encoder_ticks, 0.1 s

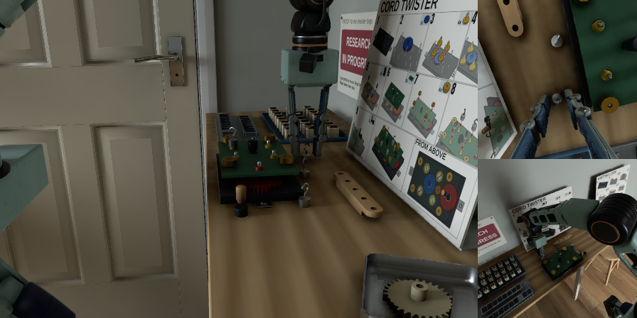R joints -25 42 -12 77 10 61 101, 590 180 32, 0 1 -100, -100 0 0, 30. Torso joints 283. Base. Camera 401 -610 261, 7 95 -30, 100 -8 -2
1768,2531,1917,2927,2159,2745,3200,30,283,0,0,2048

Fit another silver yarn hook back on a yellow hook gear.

1768,2537,1918,2932,2160,2733,3199,30,283,0,0,2048
